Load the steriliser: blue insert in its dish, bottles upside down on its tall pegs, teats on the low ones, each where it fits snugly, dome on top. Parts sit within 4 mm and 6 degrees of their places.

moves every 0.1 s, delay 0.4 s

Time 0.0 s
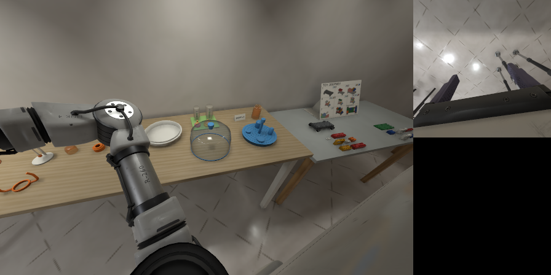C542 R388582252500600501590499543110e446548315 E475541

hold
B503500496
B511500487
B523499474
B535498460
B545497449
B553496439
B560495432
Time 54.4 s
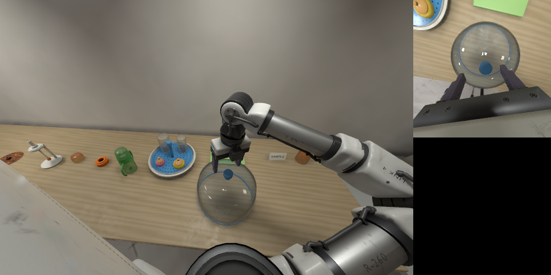C542 R517602322499600500594501533078e589561272 E526541

R505517499
R504522499
R502523499
R501520499
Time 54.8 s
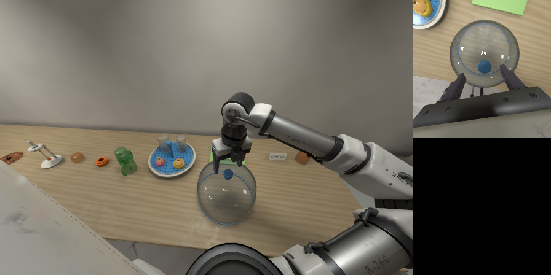C542 R517603322500600500594500533078e589562272 E526541

R501515500
R500508500
hold
hold
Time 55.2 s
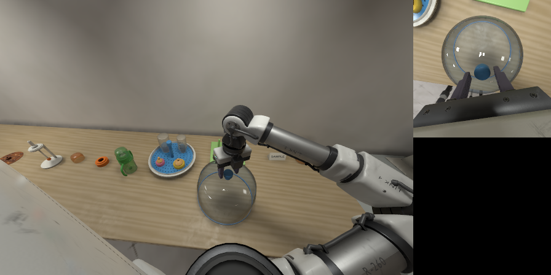C542 R518612321500600500594500533051e591567270 E526541

hold
R500500500500500500477
hold
hold
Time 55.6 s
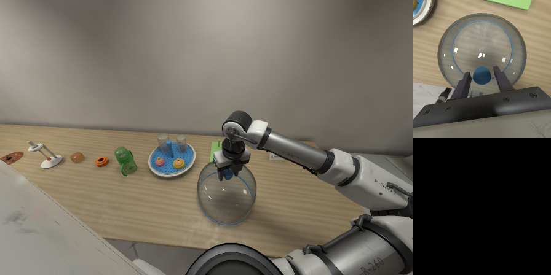C542 R518614321500600500594500533051e591568270 E526541

hold
hold
hold
R500494500
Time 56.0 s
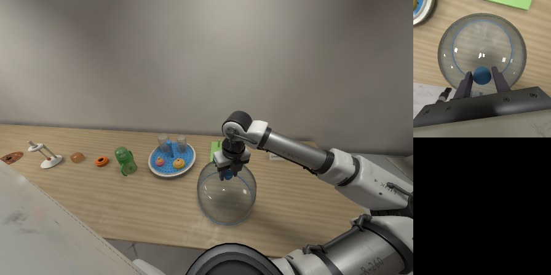C542 R518614321500600500594500533035e591568270 E526541

R500484501
R495472504
R486462510e489474517
R478458516e483468525
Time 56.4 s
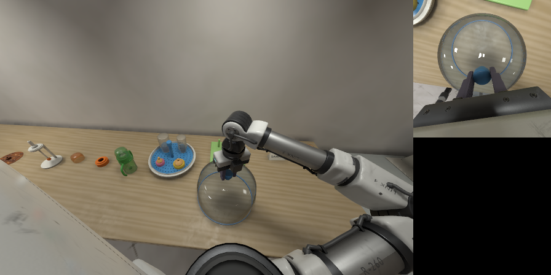C542 R518613321500600500594500533035e591567270 E526541

R472459521
R469462523
R467463525
R465466526
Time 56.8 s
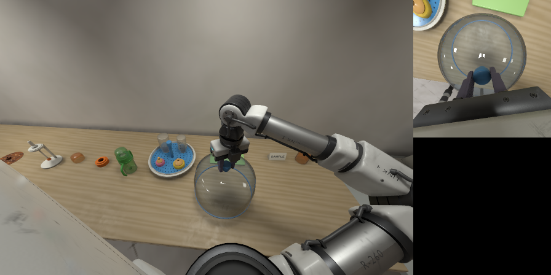C542 R512597326501600500594500533035e587558277 E526541

R464469527
R462473528
R461477529
R459481530e459484528
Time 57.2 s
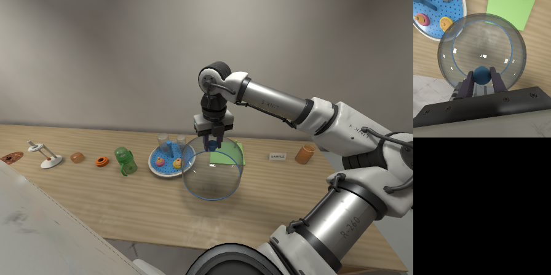C542 R500584335501600499594500533035e574547291 E526541

R458486532e457487527
R457492533e456492527
R457497533e455497526
R457501533
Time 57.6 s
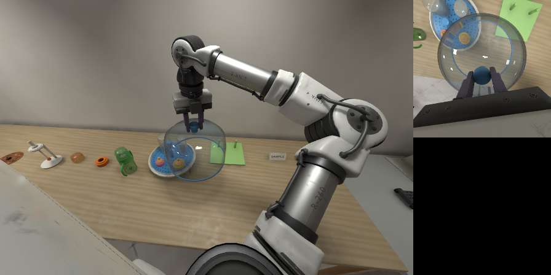C542 R483574348501600499594500533035e558539305 E526541

R458503532
R464504528
R473503521
R484502513
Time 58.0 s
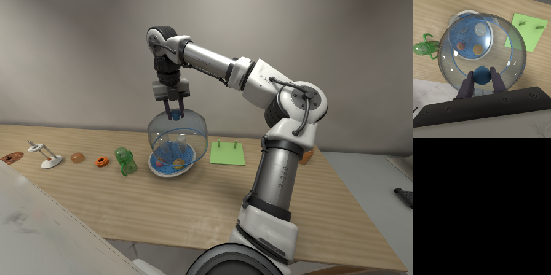C542 R465572361500600499594500533035e538538316 E526541

hold
R499501501
hold
hold
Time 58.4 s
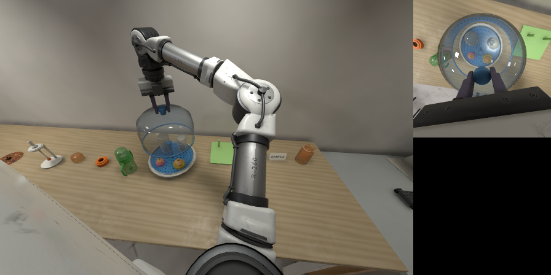C542 R453573371500600500594500533035e524539322 E526541

R500509499
R501519498
R501531499
R500538500
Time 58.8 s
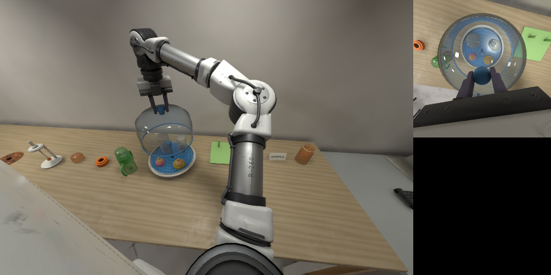C542 R453573371500600500594500533035e523540322 E526541

R500543500
R500542500
R500536500
R500529500
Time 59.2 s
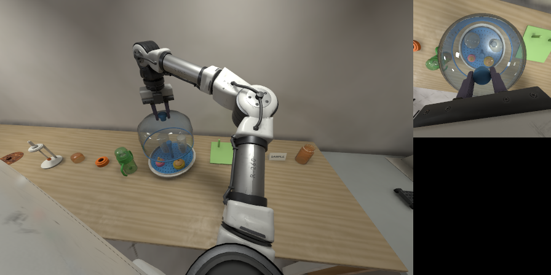C542 R453585371500600500594500533035e527545323 E526541

R500520500e503505501
R500513499
R500509499
R500509500
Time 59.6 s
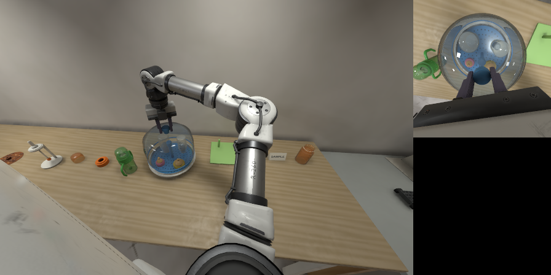C542 R453601371500600500594500533035e530552325 E526541

hold
R500502500
hold
hold
